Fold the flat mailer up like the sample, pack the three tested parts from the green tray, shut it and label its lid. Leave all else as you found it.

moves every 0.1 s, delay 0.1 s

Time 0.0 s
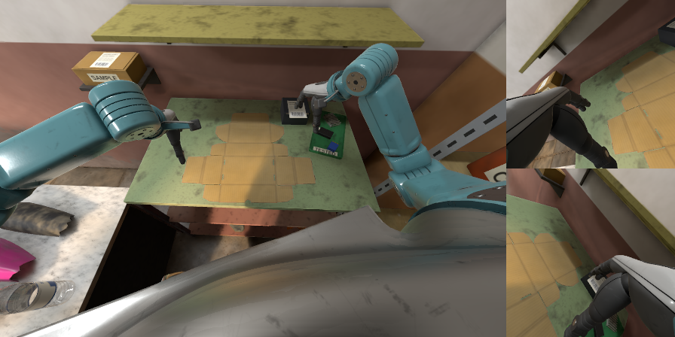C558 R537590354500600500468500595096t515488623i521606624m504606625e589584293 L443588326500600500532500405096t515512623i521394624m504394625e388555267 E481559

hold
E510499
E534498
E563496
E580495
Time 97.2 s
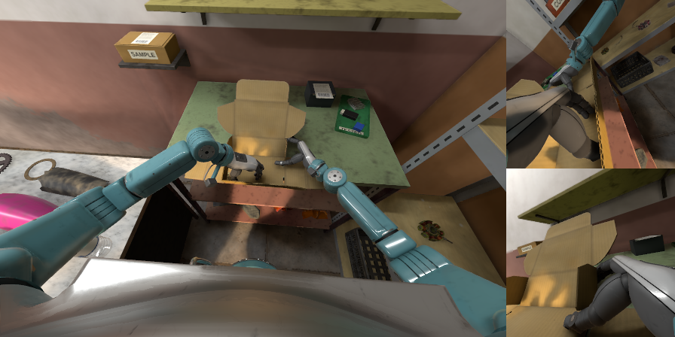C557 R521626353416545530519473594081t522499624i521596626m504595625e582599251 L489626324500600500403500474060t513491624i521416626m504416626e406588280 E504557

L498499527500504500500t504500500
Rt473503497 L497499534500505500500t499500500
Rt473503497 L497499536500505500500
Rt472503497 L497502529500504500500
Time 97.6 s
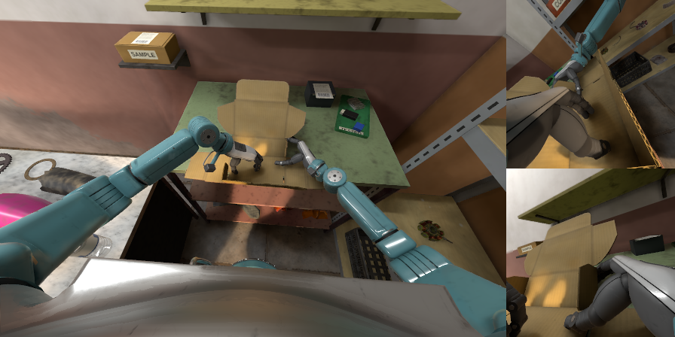C557 R521626353416545530519473594081t522499624i521595626m504595625e582599251 L487626337500600500402500481059t516490624i521416626m504416626e411584288 E504557

L498507519500503500500
Rt471503497 L499511510t499500500
L500513504
R498510499t471503496 L499514502
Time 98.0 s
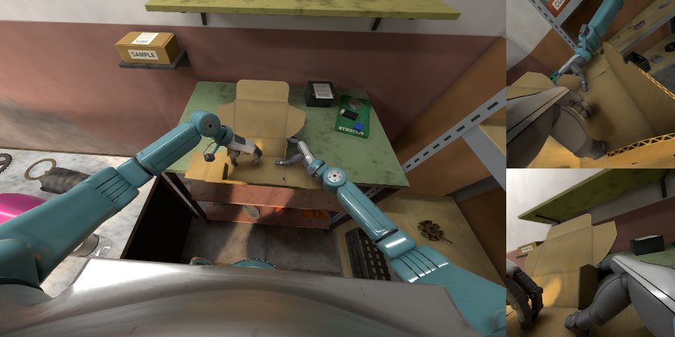C557 R521626353416545530519473594081t521500625i521596626m504595625e583599251 L487627342501600500401501484058t516490624i522417626m504418625e414583290 E504557

Rt471502496 L499516501
Rt471502495i500499499 Lm500497500
Rt470501495 L498516501i499498500
Lt498498500i499497500m499496500
Rt469501495
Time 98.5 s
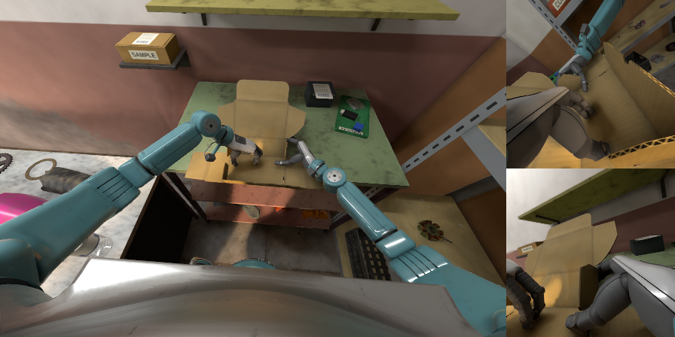C557 R521626354416545530519473594080t520500624i521594625m504595625e582599252 L488628342501600501401501484060t516492624i522418625m504417625e414583291 E504557

Lt498497501i498496500
Lt497497501
R499510500 Li498496500m500498501
R499507500 Lt497496500i499496500
R499504500t469501495
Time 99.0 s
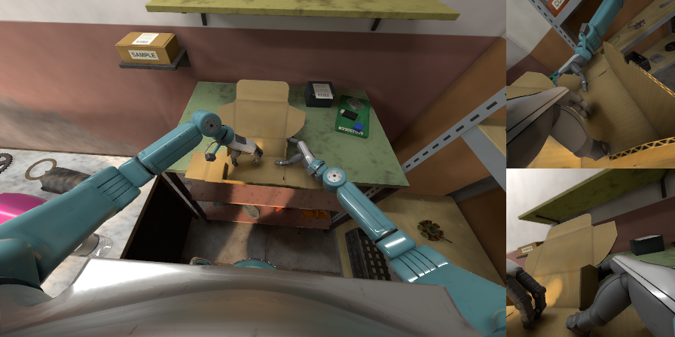C557 R521626354416545530519473594080t519500624i521594625m504595625e583599252 L488627342500600500401500484060t516492625i521417625m504416625e414583291 E504557

R499501500
R499498498 Lt496496500m500499501
R499497492502499497500t473500495i501501500
R497497484i502501501
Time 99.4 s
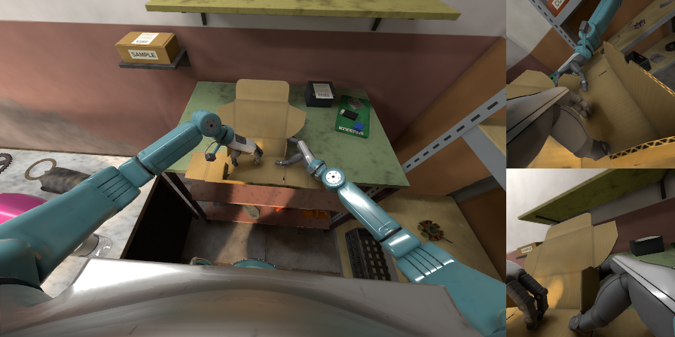C557 R520624352416545531520473594078t512502624i519595625m504595625e588596252 L488627342500600500401500484061t517492624i520416625m504416625e414583290 E504557

R496498479502498498500t479496495e505503481 Lt495495500
R494500478e501505480 Lt495494500i500498501
R492504481t483491496i504494502e502503486
R492510487501497496500t487489497i505492502e505498496 Lt495493500m499499502
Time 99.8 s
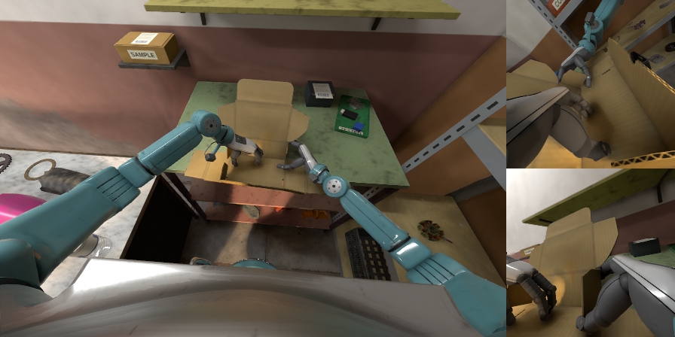C557 R520623346416544532521472594075t505507623i517601624m504595625e588598246 L488627342500600500401500484063t516493625i521415625m505416625e414583290 E504557

R492514492t490487497i505491502
R493518495500497497500t490486496i506490502 Lt497493500
R494521495t491485496i506490502e518483521 Lt497493500i499499500m499498501
R494521495t493483497i505490502e508491512
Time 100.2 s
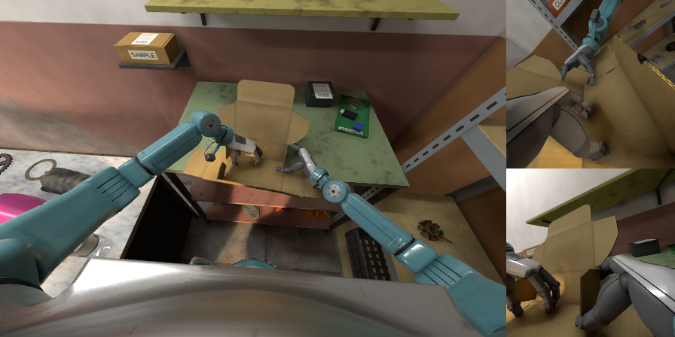C557 R520624344416544531519470593074t509508624i521598625m504595625e595592251 L487628342501600501401501484059t513491624i521416626m504417626e414583290 E504557

Rt492483497i502490502e499500503 Lt499494500m499497501
R491518494499499497500t491482497e496503500
Rt490481497
Rt489481496i499492501 Lt500497500i500499499
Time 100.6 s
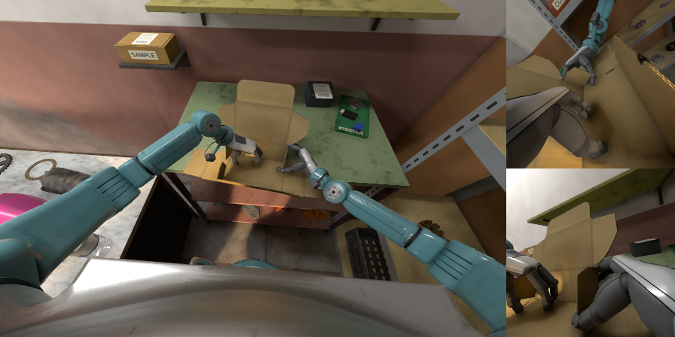C557 R520625344416545531519470593074t516506625i525595626m504595625e596591252 L488627342501600501401501484057t513488624i521416626m504417626e414583290 E504557

R491516493 Lt501497500
Rt487482495i498493501 Lm499497501
R492515493t487481494 Lt502498500i500501500m499496501
R492514494i498494501
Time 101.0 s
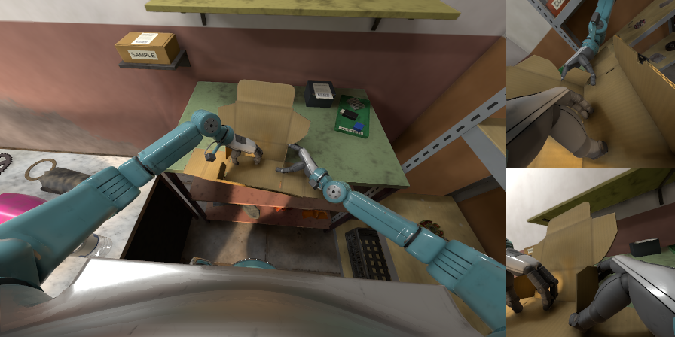C557 R520625344416545531519470593075t517504625i524593626m504595625e596591252 L488627342500600501401500484058t513488624i521415625m504417625e414583290 E504557

R494511497t487482495i498495501
R497507499i498497500 Lt502499500
R501503500t487484495i498499500 Lt502499500
R505501501t487486495i499500500 L496516499i500502500
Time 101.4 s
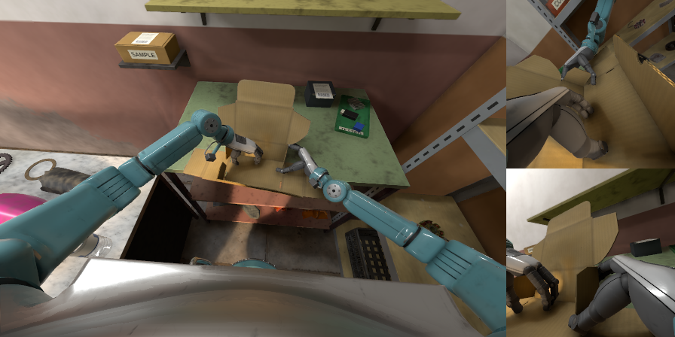C557 R520625344416545531518470594076t516502624i521590626m504595625e596591252 L488627342500600501401500484058t514489624i521415625m504416625e414583290 E504557

R514500501t488490495i500502500 Lt502500501
R523501500499500499500i501503500 Lm499498501
R526501501496501501500i501504499 Lt502501501i500502501
R522500503493502503500t492496498i501504499 Lm499499501
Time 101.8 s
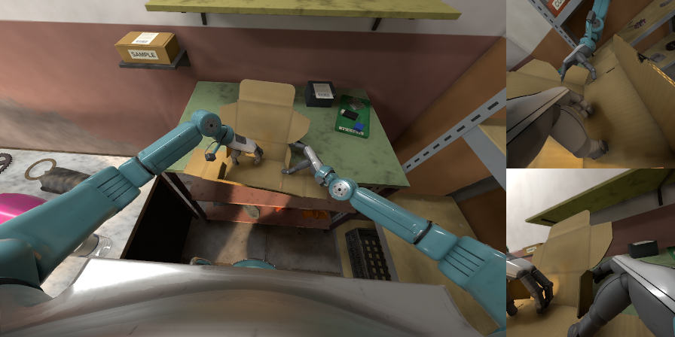C557 R526623345417546530518471594087t512491621i520591626m504595625e601586253 L488627342500600501401501484058t515488624i521416625m504414625e414583290 E504557

R515499505492503504500t495497499 Lt502502501
R507497507491503505500t499498500e490516485 Lm499499501
R504497508491504506500t507508504
R504498508490505506500t510511505 Lt502502501i499499500m499499501
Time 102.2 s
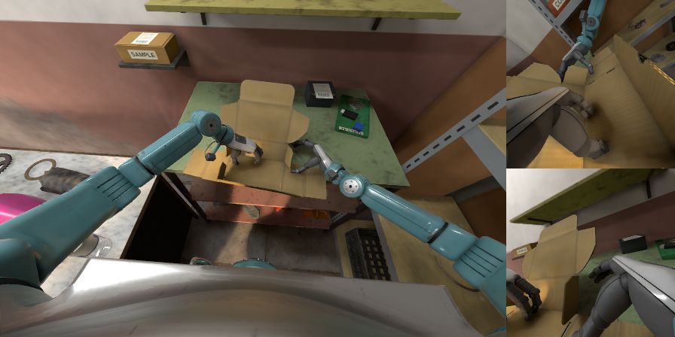C557 R532622346415544528522482596092t505488619i521595625m504595625e603586251 L488627342501600501401501484058t515489624i521417626m504415626e414583290 E504557

R501497509489506506500
R490498510491504504500 L496516498t502503501
R474500511495501502500 L497515498t502503500m500500501
R468503515499499500500 L497512499
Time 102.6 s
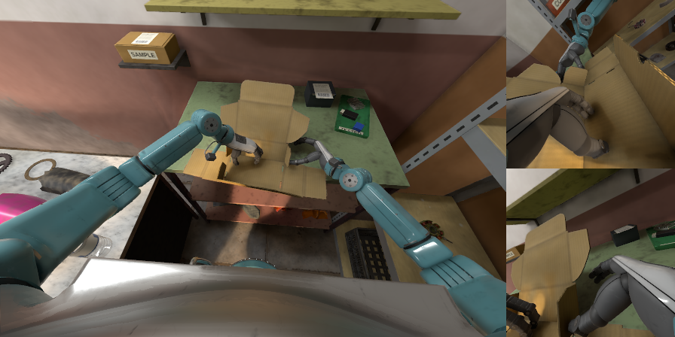C557 R532620349413542528530498595082t514498624i521595625m504595625e592596246 L488627342500600501401500484057t515489625i521417626m503415626e414583290 E504557

R471508518502499499500t501500500 L497509499t503504499i500498499
R479510517506500497500 L498508499
R487508513509501495500t502500500 L498507499499498500500t502504500
R490505510509498496500t502500501 L498507500499496501500m500499500
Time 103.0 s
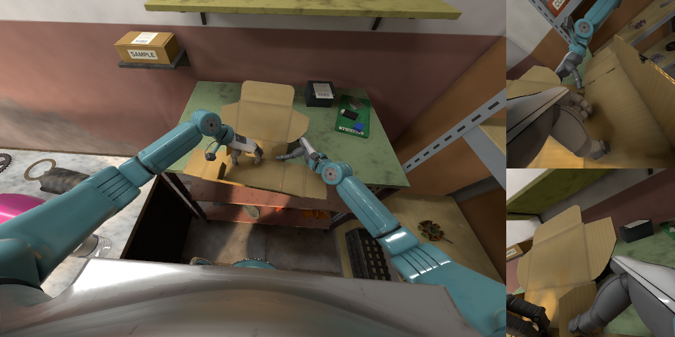C557 R520623356414542528528495596082t514498624i521595625m504595625e582598252 L488627342501600501401501484060t517491624i521416625m504416626e414583290 E504557

R492503510505495498500 L498507500499494501500t500501500m500499500
R490501511502494500500 L498507500499493501500i500501500
R488501509500494500500t500501500 L498506499499493501500t500498500
R498503509499495499500e518455543 L499506499499493500500m500497501
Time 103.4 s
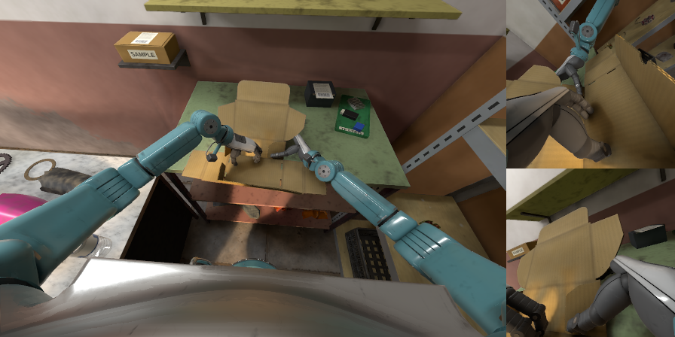C557 R515623360413542526522486597082t516498625i521595625m504595625e588587267 L487627343500600500403500476062t516494624i521416625m504418625e413583289 E504557

R503505509499495499500e510458539 L500506499499494500500t499496500i501500501m500496501
R504503509500495499500e501467531 L500506499500494500500
R501502505500496499500t498502500e498481518 L499508499t500496500m500496501
R501501503t497503500e498492508 L499510498499498501500
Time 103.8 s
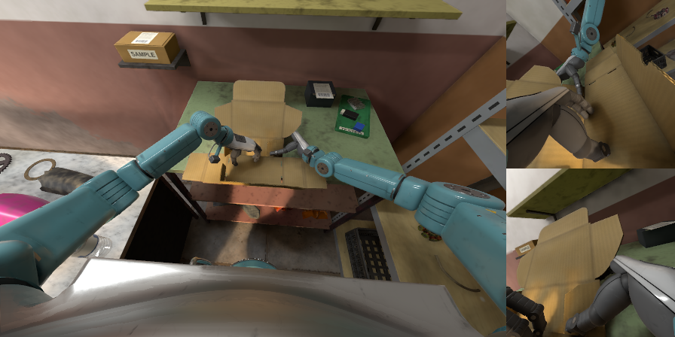C557 R515624363412543520515486598083t518497624i521595625m504595625e591575278 L487627343501600501405501468061t515492624i521416625m504416625e413584288 E504557

Rt496504500e499498502 L499513498t501496501
L499515498i500501500m500498501
Rt495504500 L499517498
hold
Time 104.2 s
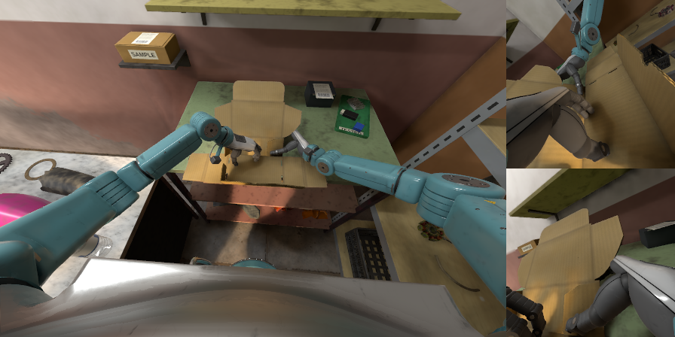C557 R516624364412543519514486598083t517497624i521595625m504595625e590573281 L488627344500600501406501467061t514492624i521416626m504416625e414584288 E504557

Rt495504500 Lt502494500
Rt494505500
Rt494505501 Lt502493500i499499500m500496501
hold
Rt496504500i500496500m500497500 Lt502492500
Rt498505501m500498501 Lt502492500
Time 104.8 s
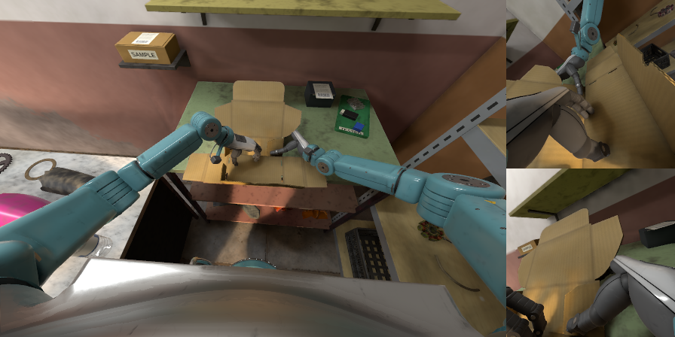C557 R516624364412543519514486598082t516497625i521595625m504595625e590573281 L488627344500600501406501467061t515493624i521416625m504416625e414584288 E504557

R501502501t499508501i500495501m500498501 L498515498t502491500
R501502500t499509501i500496501m500498500 L499512499
R500502499 L500508499499501501500t502491500
R500501498 L500506498499505500500t502491500
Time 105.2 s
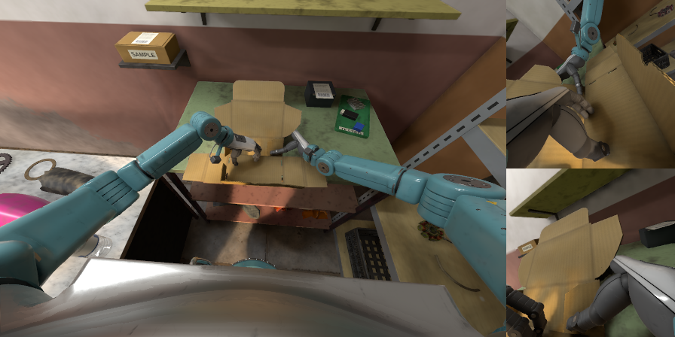C557 R516624363412543519514486598075t518500625i521589626m504592625e591573280 L488627344500600501406500467061t515491624i521415625m504415625e413584288 E504557

R500501497m500499500 L500505495499510500500
Rt498506500i500499500 L501505493500515501500
Rm500499500 L501505492500518501500t500497500
Rt498505500i500499500m500499500 L501507493499517500500m501499501
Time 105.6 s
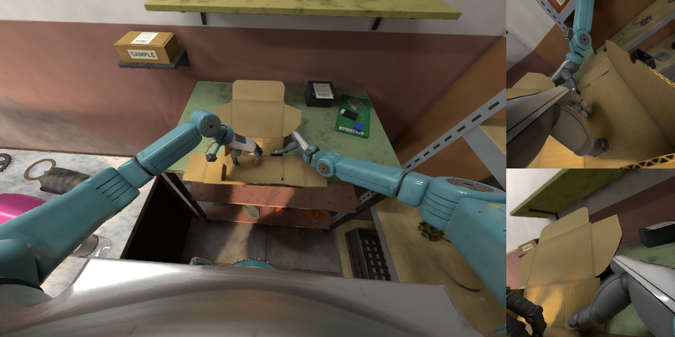C557 R516624362412543519514486598071t518504625i521588626m504590625e591574279 L488627342500600501401500486056t516485624i521416625m504414625e414582290 E504557

Rt498505500i500499500m500498500 L500508494499513500500t499500500
Rt498505500i500498500 L500512495499508501500t499501500m501500500
Rt498505500 L499516496t499502500
Rt498506500m500499500 L499517497t498502500m501500500
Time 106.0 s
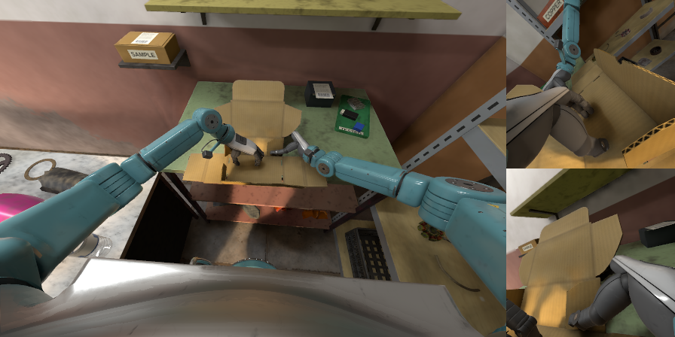C557 R515624362412543519514486598068t517504625i521586626m504589625e591574279 L488627341501600501400501498056t517487624i521416625m504415625e416582291 E504557

Ri500499500m500498500 L498517497t498502501i501500500
Rt498500499i500503499m500501500 Lt498502501m501500501
Rm500501500
Rt497499499 Lt497503500
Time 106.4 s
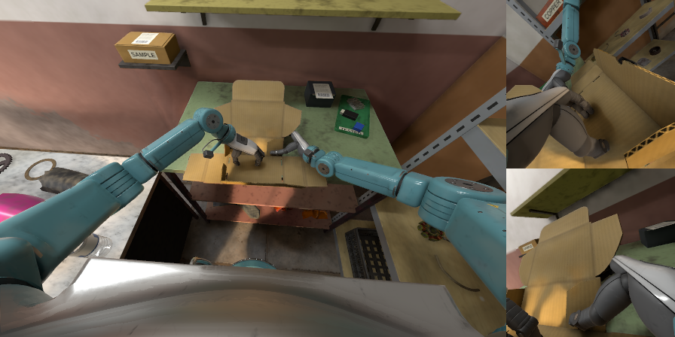C557 R515624362412543519514486598068t517504625i521587626m504588625e591574279 L489627341500600501400500498057t517488624i521417625m505416625e416581292 E504557

Rt497500500 L496518497
Rt497501500
R500501500499500500500 Lt496503500i501498500
R501501498498501501500t497502500
R501501495497503503500 Lt496504500
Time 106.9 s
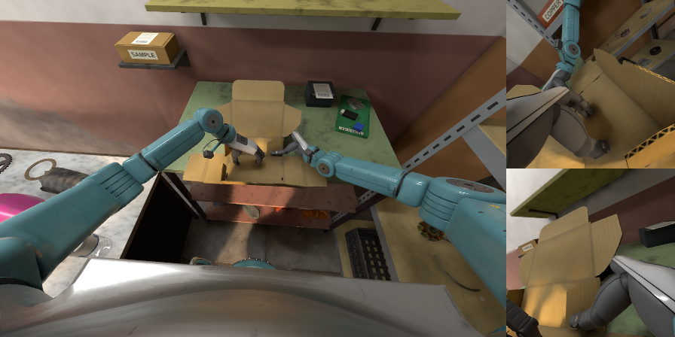C557 R516624362412543519515487598070t515504624i521589625m504589625e592575278 L489627341501600501400501498057t517489624i521417625m505416625e416581292 E504557

R498500492495504504500 Lt495504500i500498500m500499500
R497498490495504504500e496537464
R495496489498502501500e484547456 Lm500499501
R501498489500502497500e474546454 Lt495504500i500497500m500499501
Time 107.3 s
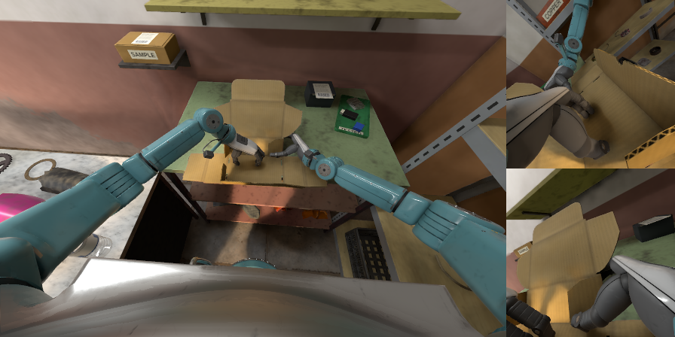C557 R515623358411540520519493598069t513505624i521589625m504589625e592583270 L489627341500600501400500498058t516489624i521417625m504416625e416581292 E504557

R505499490501502494500t501500500e477533462
R505501489501502493500t502500500 Lt494505500
R502500486504502491500
R500500482506501490500t501499500 Lt494505501i500498501
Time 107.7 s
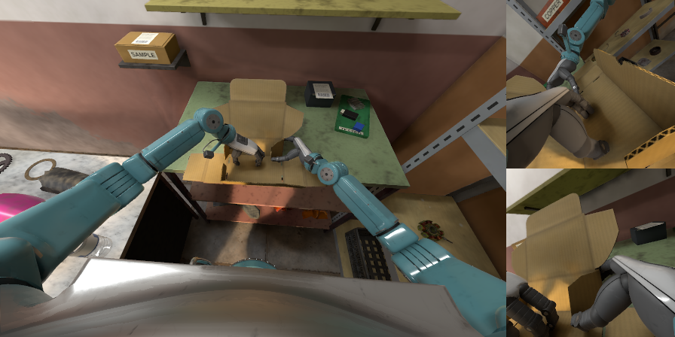C557 R516623352415548523521490597069t514505624i521589625m504589625e584597254 L489627341500600501400500498058t516489624i521416625m504417625e416581292 E504557

R500502482508501490500 Lt494505501
R500505485509501492500 Lm500498501
R499510491507501495500 Lt494506500
R499513496505500497500i500499501 L495518498i501498500
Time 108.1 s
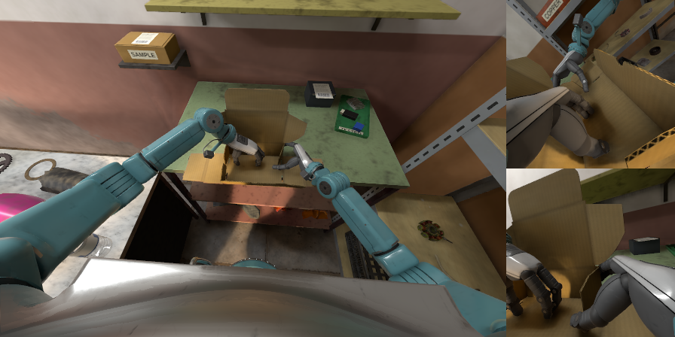C557 R517624345422555531520476595070t515505624i521590625m504589625e581602243 L489627341500600501400500498058t515489625i521416626m504417625e416581292 E504557

R499514499 Lt494507499
R499515500
R499514501i499497500 Lm500497501
R498512500t491497500 Lt494507499
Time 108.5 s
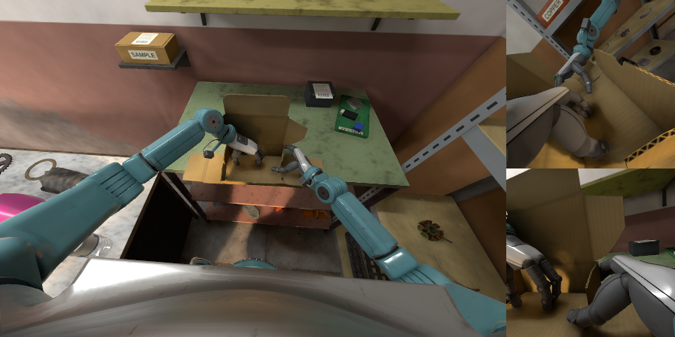C557 R517627345423555532520472594068t523507624i521591626m504589625e581602242 L489627341500600501400500498058t515489625i521416626m504417625e416581292 E504557

Rt488496500
R498510500t486495500i500498500 Lt494508499
Rt484494499 Li501497499
Rt482494499
Rt481493499
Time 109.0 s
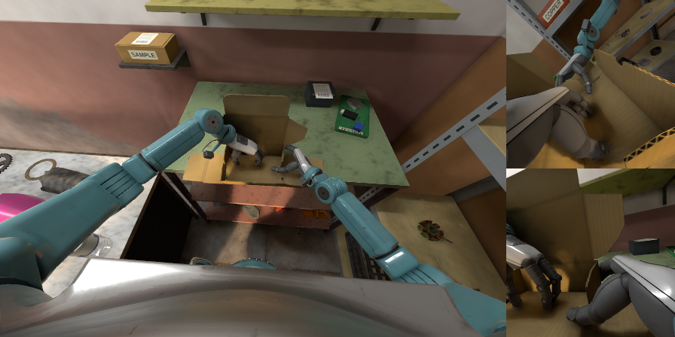C557 R517627345422554532520473594066t524508624i521589625m504589625e581602243 L489627341501600501400501498059t515490624i521415625m504417625e416582292 E504557

Rt479493498 Lt495508500i500501501m501496501e504509493
Rt478492498 Li499502501e509515489
Rt477492497 Lm501495501e513518487
Rt475491497 Li499503500e514517486
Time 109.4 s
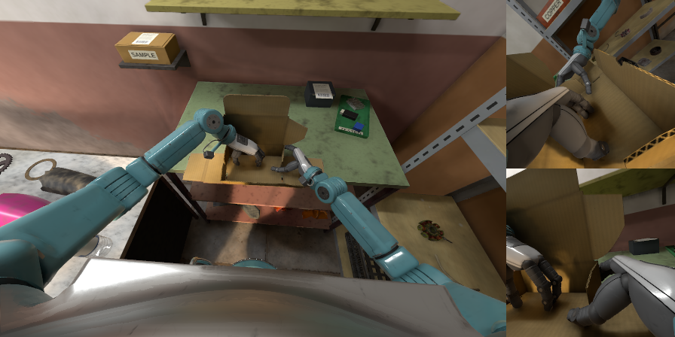C557 R517627345422554532520473594066t522508625i521588625m504589625e581602243 L489627341501600501400501498060t515490624i521414626m504417625e418584291 E504557

Rt474491496
R499512500t473491496
R499513500501500497500t473491495 Li500503500
Rt472491495 Lt496508500
